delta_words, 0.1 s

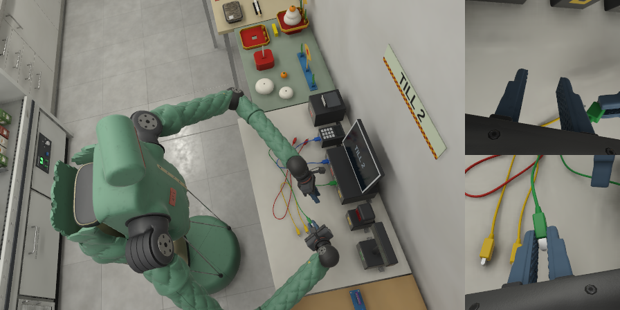R 137 1535 413, -17 59 78, 78 -40 48, 12. L 172 1521 536, 42 80 -42, -17 -39 -91, 34. Base. Camera 2468, -13 88 45, 99 15 0

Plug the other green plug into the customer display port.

R left 10 up 7 near 20 tipaway 8 ccw 2 tipright 6 close 12 L left 21 up 6 near 34 tipnear 10 cw 10 tipleft 6 B500500500
